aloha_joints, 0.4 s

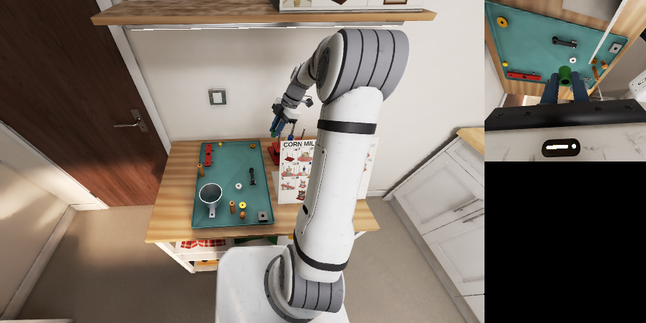R joints 8 27 95 19 70 53, 574 -8 1149, -12 32 -94, -94 -35 0, 21. Torso joints 610. Base. Head -2 50. Camera 1 147 1638, 65 -2 -76, -4 -100 0
[0.148, 0.466, 1.658, 0.328, 1.216, 0.923, 0.19, 0.610, 0.000, 0.000, 0.000, -0.037, 0.867]

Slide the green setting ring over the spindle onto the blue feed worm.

[0.270, 0.629, 1.406, 0.341, 1.258, 1.064, 0.00, 0.610, 0.000, 0.000, 0.000, -0.038, 0.867]
